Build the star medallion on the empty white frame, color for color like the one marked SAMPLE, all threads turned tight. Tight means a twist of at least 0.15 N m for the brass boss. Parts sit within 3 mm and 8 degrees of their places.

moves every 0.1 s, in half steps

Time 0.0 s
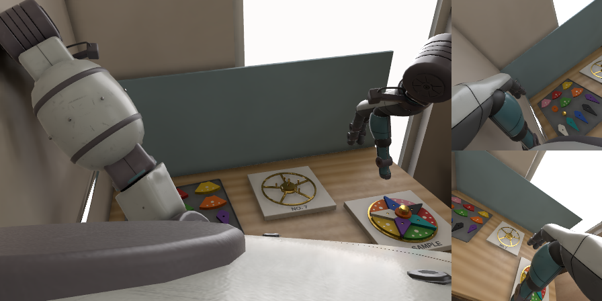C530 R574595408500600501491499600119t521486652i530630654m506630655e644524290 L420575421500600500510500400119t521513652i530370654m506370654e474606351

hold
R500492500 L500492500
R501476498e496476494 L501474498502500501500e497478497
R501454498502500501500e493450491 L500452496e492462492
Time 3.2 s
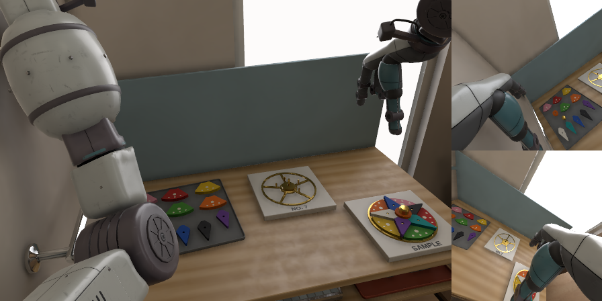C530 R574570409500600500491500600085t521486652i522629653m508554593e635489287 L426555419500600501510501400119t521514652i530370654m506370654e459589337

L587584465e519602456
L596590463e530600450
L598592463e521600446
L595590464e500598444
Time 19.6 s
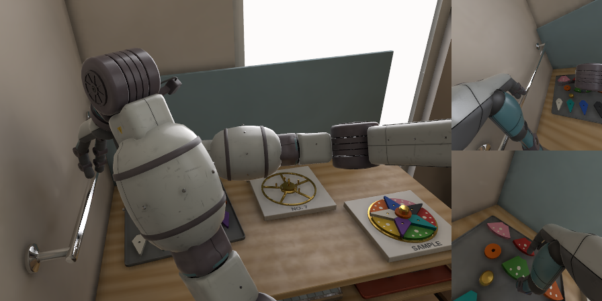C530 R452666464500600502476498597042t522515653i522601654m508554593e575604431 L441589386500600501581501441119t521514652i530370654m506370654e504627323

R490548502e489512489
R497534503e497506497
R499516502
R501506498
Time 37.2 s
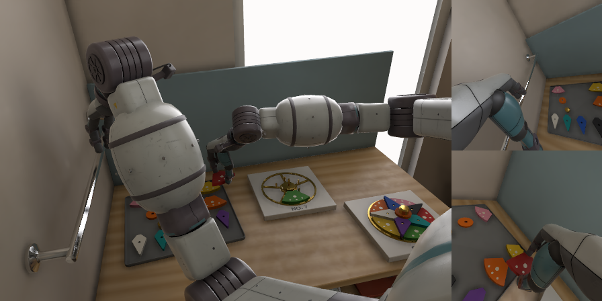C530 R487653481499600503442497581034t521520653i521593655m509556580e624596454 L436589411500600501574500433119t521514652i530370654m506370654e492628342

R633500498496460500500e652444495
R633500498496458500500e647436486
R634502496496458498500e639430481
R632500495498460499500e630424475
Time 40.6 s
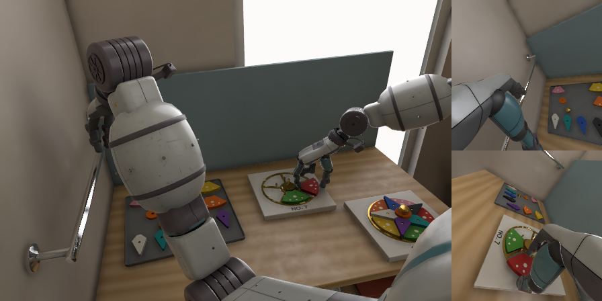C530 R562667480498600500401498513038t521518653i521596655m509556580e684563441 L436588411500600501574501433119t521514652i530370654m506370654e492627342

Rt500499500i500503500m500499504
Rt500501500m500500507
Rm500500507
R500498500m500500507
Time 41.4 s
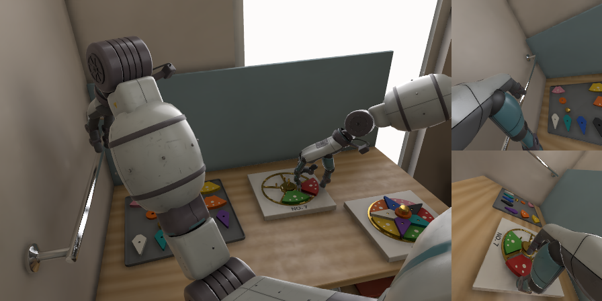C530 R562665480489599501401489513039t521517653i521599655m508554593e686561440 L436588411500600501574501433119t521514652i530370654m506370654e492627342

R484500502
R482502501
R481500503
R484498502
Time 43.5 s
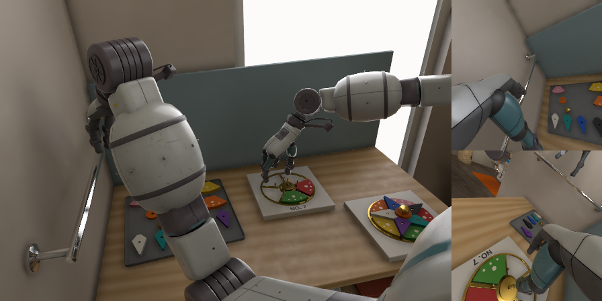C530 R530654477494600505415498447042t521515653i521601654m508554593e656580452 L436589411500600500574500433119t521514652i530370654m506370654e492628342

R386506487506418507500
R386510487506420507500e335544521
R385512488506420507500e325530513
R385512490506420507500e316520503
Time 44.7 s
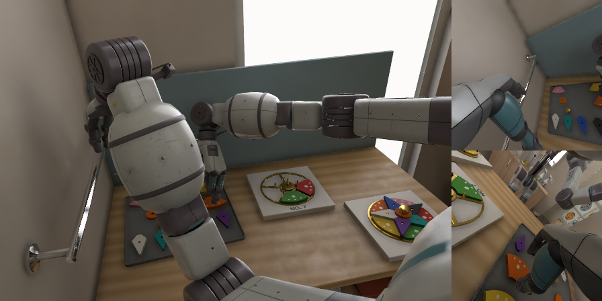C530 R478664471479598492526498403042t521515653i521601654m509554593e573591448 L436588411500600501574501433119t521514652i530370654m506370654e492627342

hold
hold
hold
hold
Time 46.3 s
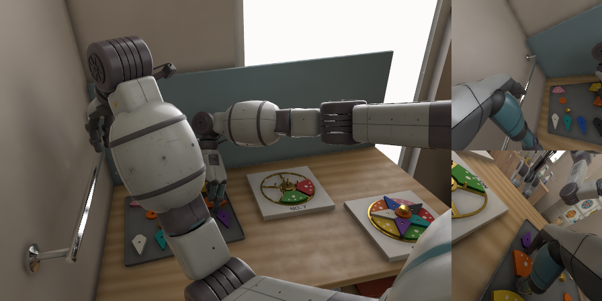C530 R479672471479598493524498403042t521515653i521601654m508554593e571595446 L436588411500600501574501433119t521514652i530370654m506370654e492627342

hold
Rt501501500i500498500
Rt500505500i500495500
Ri500495500
Ri500495500
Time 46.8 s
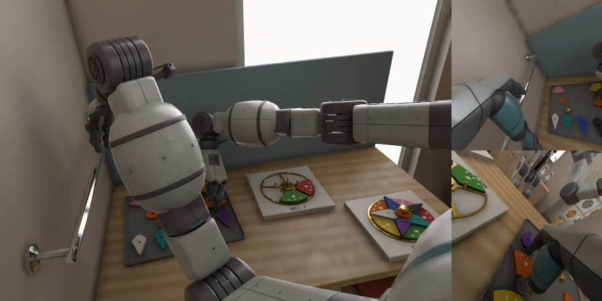C530 R479672471479598493524499403039t521516653i521598654m509554593e571595446 L436589411500600501574501433119t521514652i530370654m506370654e492627342

Rt501504500i501495500
Rt501504500i500495500
Rt501504500i500495500
Rt501502500i500499500
Rt501505499i500496499m500500498
Rt501506499m500499496
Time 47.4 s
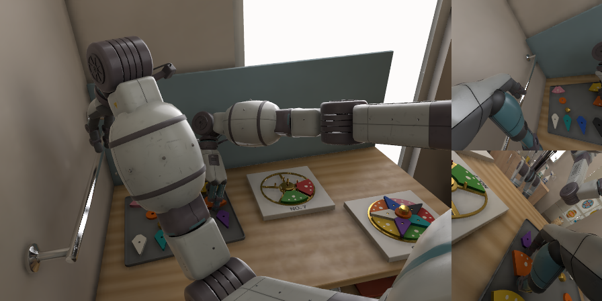C530 R479672471479598494524499403035t520518653i522592655m509554592e571595446 L436589411500600501574501433119t521514652i530370654m506370654e492627342

Rt501507499i501494499
R500496500t501507500m500500496
R500492500m500500496
R500488500m500500496
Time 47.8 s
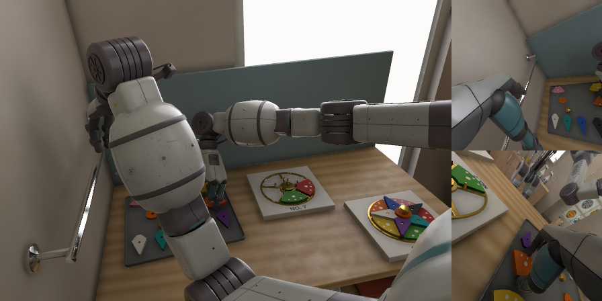C530 R479672471479598493524498403033t521519653i522592654m509554588e572595446 L436589411500600501574501433119t521514652i530370654m506370654e492627342

R500484500m500500496
R500462500
R502438501500502500500m500501497e523474518
R515422506500520500500e557472530
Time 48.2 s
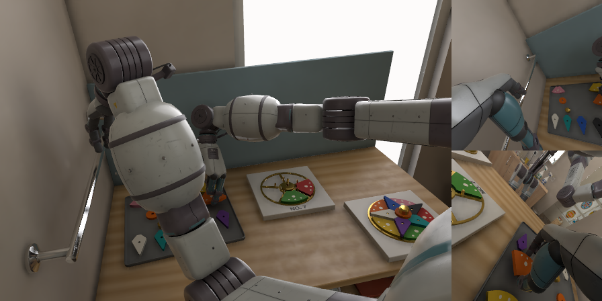C530 R478665471479598494524499403033t521519653i522592654m509554583e574592448 L436588411500600501574501433119t521514652i530370654m506370654e492627342

R530424511500540500500e592480535
R545450517497558501500e620498534
R551478519497566501500e630508527
R552500520497572501500e634512518
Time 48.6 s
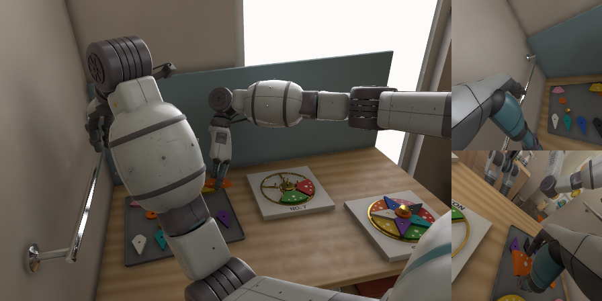C530 R486654474479598501488499401034t521519653i522592654m509554581e595590455 L436589411500600501574500433119t521514652i530370654m506370654e493627342

R550500521499572502500e632506510
R547496522499574502500e628498504
R551502519499572502500e621494501
R551504519499572502500e616488497
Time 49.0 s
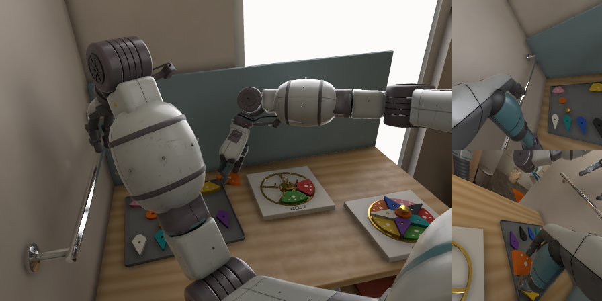C530 R496654479483598512441499419034t521519653i522592654m509554581e620590457 L436589411500600501574500433119t521514652i530370654m506370654e492627342

R549500523501572503500e609478494
R549500523501574503500
R547502522501572503500
R547502522501570503500
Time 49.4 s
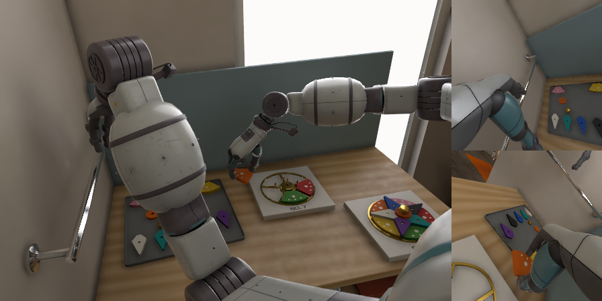C530 R505654483489598519412499452034t521519653i522592654m509554581e640585456 L436588411500600501574501433119t521514652i530370654m506370654e493627342

R545500521499570502500
R545500521499570502500e556498485
R543500522502568501500e546508485
R544502523502568501500
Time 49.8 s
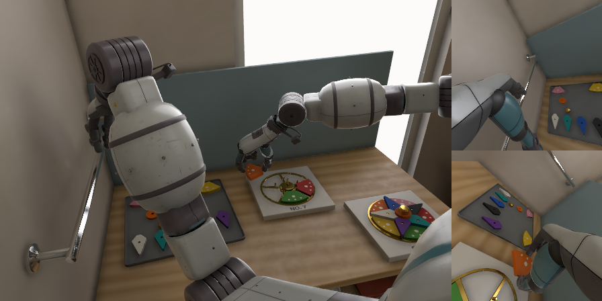C530 R516654488500598521400499505034t521519653i522592654m509554581e651584453 L436589411500600501574500433119t521514652i530370654m506370654e492627342

R546498526502570501500
R547500527503572499500
R546506526503572499500 L500502500
R539518521503560499500
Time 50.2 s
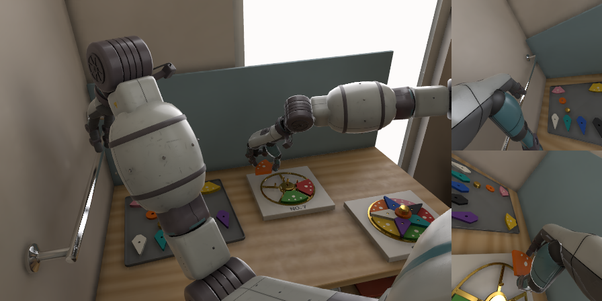C530 R525654493509598519415498552034t521519653i522592654m509554581e655585451 L436588411500600501574501433119t521514652i530370654m506370654e492627342

R530532517501546498500
R516530509501526498500
R507516505
hold
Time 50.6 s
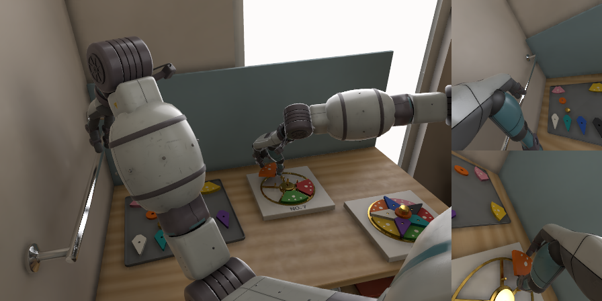C530 R529659496513598516428498569034t521519653i522592654m509554581e655588450 L436589411500600501574501433119t521514652i530370654m506370654e492628342

R502500501501500498500
R501502498
hold
R500502500
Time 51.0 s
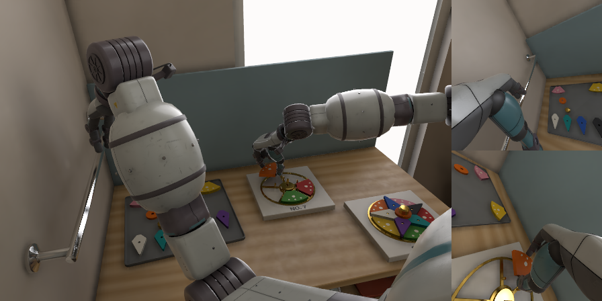C530 R530659496514598517428498569034t521519653i522592654m509554581e654589450 L436589411500600501574501433119t521514652i530370654m506370654e492627342

R503518499500502500500
R503538497
R503544497500502500500
R503534499e494508498
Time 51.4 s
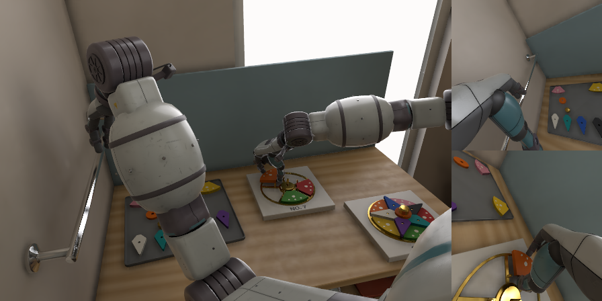C530 R530665495514598517429498570034t521519653i522592654m509554581e654591450 L436589411500600501574501433119t521514652i530370654m506370654e492628342

R498518499e496500500
hold
hold
hold
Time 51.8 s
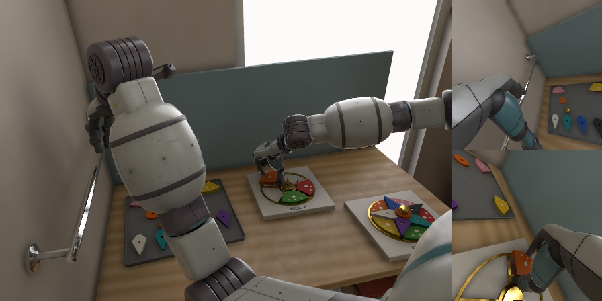C530 R530667495514598517429498570034t521519653i522592654m509555581e654591450 L436589411500600501574501433119t521514652i530370654m506370654e493627342

Rt500505500i501495500m500501499
Rt500502500i500498500
Rt500499500i500501500m500499500
Rm500499501
Rt500499500
R502500501t500498500i500501500
Rt500497500i500502500
Rt500496500i500502500
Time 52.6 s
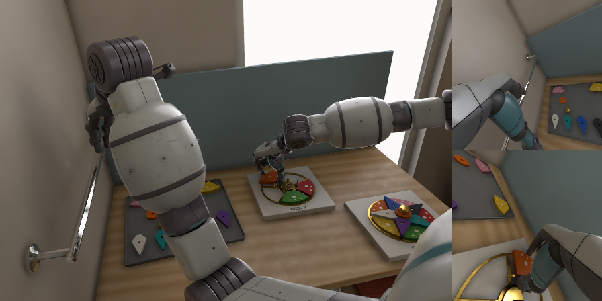C530 R530667495514598517429498570036t521519653i522595654m509554582e654591450 L436589411500600501574501433119t521514652i530370654m506370654e492627342

Rt500496500
Rt500496500
Rt500495500
hold
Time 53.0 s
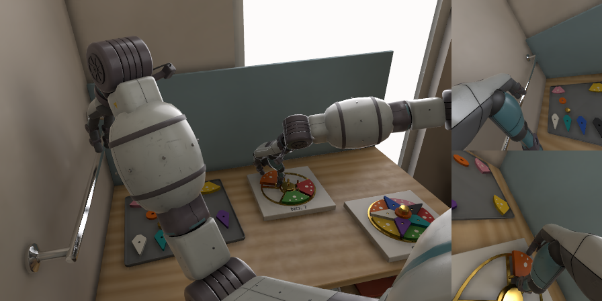C530 R530667495514598517429498570038t521517653i522596654m509554582e654591450 L436589411500600501574501433119t521514652i530370654m506370654e492627342

R500500500
R499496502494500493500
R497492503487500486500t499496500
R498492499488500488500t500499500i500501500m500500502
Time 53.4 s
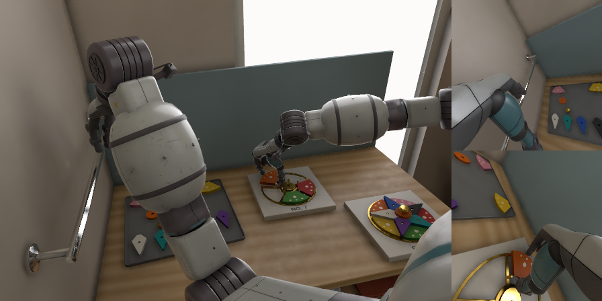C530 R530666495520597511429506570041t521513653i522596654m509554582e651591451 L436588411500600501574501433119t521514652i530370654m506370654e492627342

R505496493t501503500i500502500m500500506
R512500488t501504500m500500508
R514500488m500500507
R512500488t500502500m500500505
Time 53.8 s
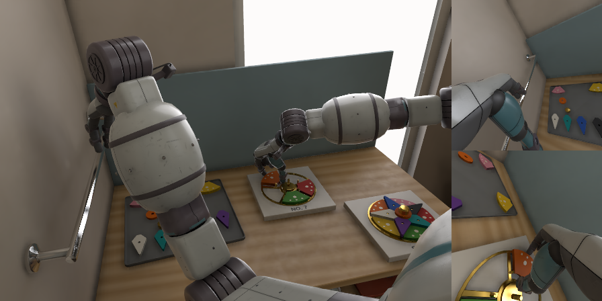C530 R532666494521597510429508570039t522517653i522598654m509554589e652590451 L436588411500600501574501433119t521514652i530370654m506370654e492627342

R511500489
R505500493
hold
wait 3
Rm500500501
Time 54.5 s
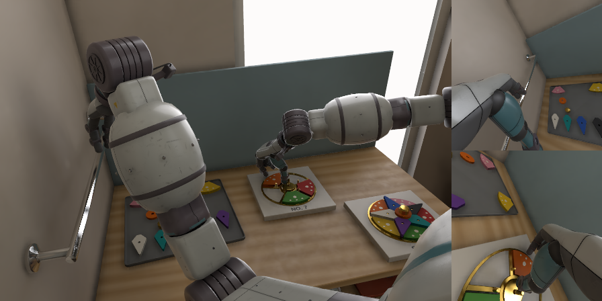C530 R533666492521597510429508570038t522518653i522598654m509554592e653589450 L436588411500600501574501433119t521514652i530370654m506370654e492627342

hold
R498498499
hold
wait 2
R499484502502500501500t500498500i500503500
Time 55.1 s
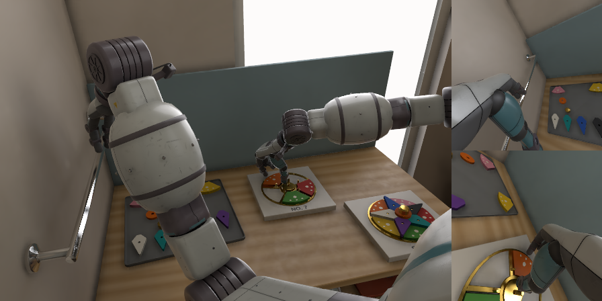C530 R533665492521597510429508570038t521518653i522598654m509554593e653589450 L436589411500600501574501433119t521514652i530370654m506370654e492627342

R494464504505500504500
R482438501507504509500t500498500
R466430494507510514500
R430454486503520514500
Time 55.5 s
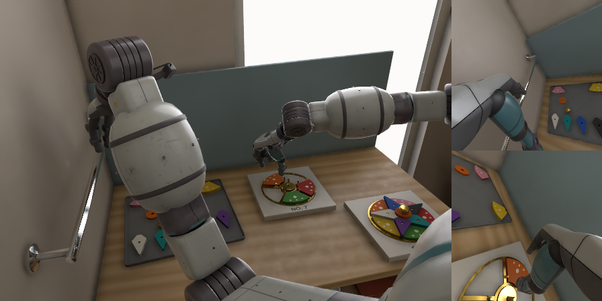C530 R529655492515598514431501572041t521516653i522600654m509554593e654588451 L436588411500600501574501433119t521514652i530370654m506370654e492627342

R397492480497528512500e404548511
R377516478493532510500e374562510
R373516481494532508500e368560503
R377516478495532511500e368558494
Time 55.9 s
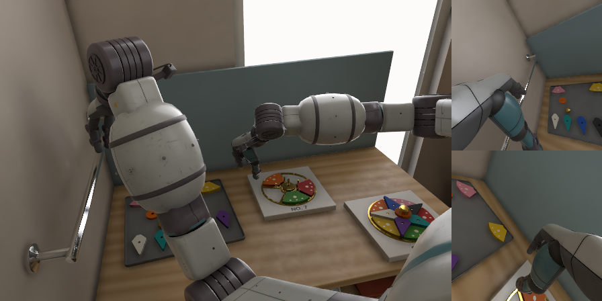C530 R507655488510599507448499585041t521516653i522601654m509554593e632599452 L436589411500600500574500433119t521514652i530370654m506370654e492627342

R378512476497534512500e368550488
R380516475497534512500
R386522476497530512500
R412538482498522510500
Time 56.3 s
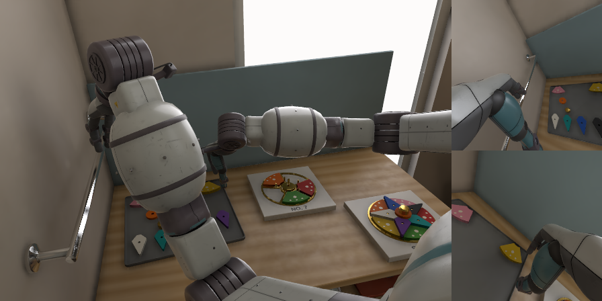C530 R485657483503600502466499594041t521516653i522601654m509554593e606608449 L436588411500600501574501433119t521514652i530370654m506370654e492627342

R446548490500514506500
R478538495501508503500
R494516498
hold
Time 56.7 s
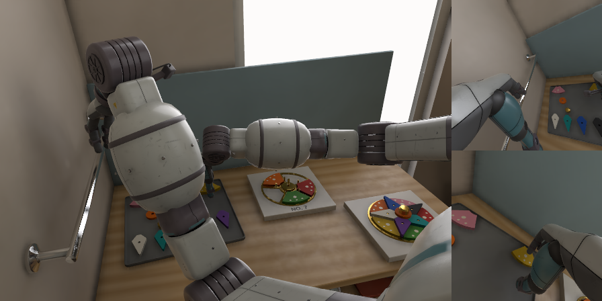C530 R475665481500600501476499597041t521516653i522601654m509554593e598612445 L436588411500600501574501433119t521514652i530370654m506370654e492627342

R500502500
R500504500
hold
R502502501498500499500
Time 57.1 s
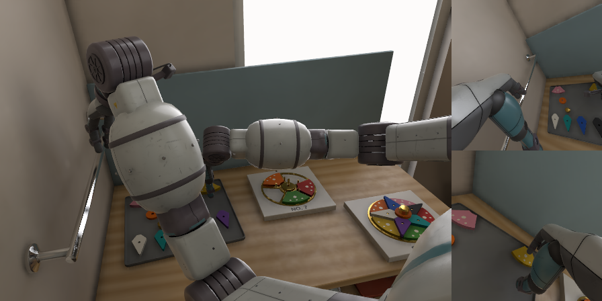C530 R475665481500600502475498597041t521516653i522601654m509554593e598613445 L436589411500600501574501433119t521514652i530370654m506370654e492627342

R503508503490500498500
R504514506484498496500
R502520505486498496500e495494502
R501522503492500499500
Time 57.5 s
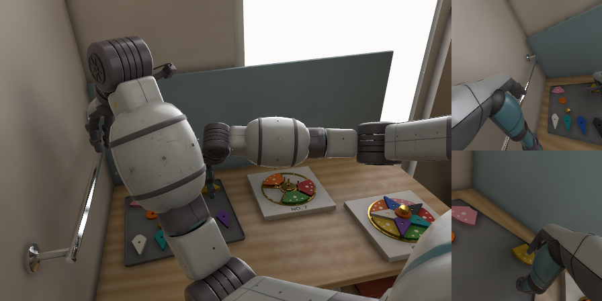C530 R476667482502600494475507596041t521516653i522601654m509554593e597612445 L436588411500600501574501433119t521514652i530370654m506370654e492627342

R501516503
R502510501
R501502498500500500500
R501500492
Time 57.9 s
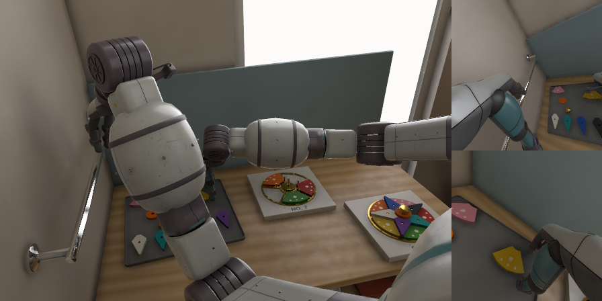C530 R476670482502600492475508596041t521516653i522601654m509554593e597612445 L436588411500600501574501433119t521514652i530370654m506370654e492627342

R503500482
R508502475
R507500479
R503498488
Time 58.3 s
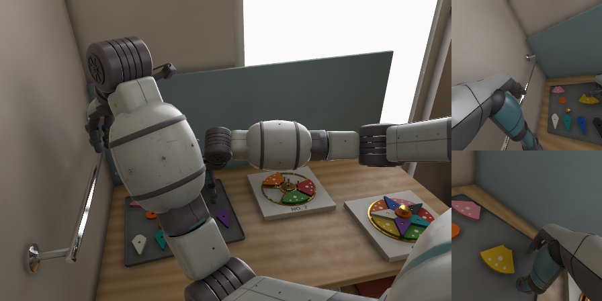C530 R477670478502600492475508596041t521516653i522601654m509554593e599613445 L436589411500600501574500433119t521514652i530370654m506370654e492627342

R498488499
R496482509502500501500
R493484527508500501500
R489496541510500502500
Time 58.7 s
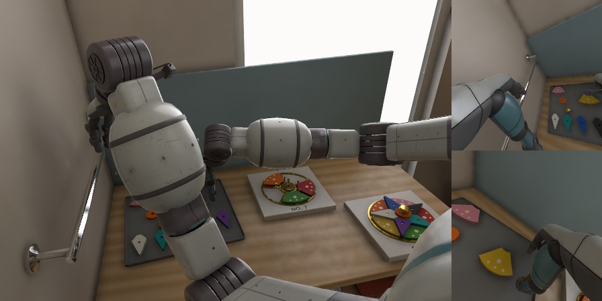C530 R476667480501600494475506597041t521516653i522601654m509554593e598612445 L436588411500600501574501433119t521514652i530370654m506370654e492627342

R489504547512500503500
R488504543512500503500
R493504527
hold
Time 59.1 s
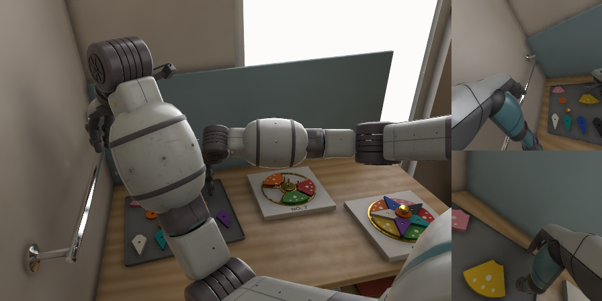C530 R474668488500600501475499597041t521516653i522601654m509554593e596612445 L436589411500600501574501433119t521514652i530370654m506370654e492627342

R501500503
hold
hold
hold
